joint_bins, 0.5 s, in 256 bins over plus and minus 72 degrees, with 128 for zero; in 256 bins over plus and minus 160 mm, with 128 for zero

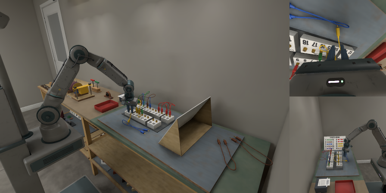R joints 26 29 0 108 24 42 -69, 538 -157 110, 17 23 -96, -45 88 13, 17. Torso joints 488. Base. Camera -138 -967 629, 67 65 -36, 68 -73 -4

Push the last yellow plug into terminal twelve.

100 138 109 119 98 140 165 55 128 128 128 128
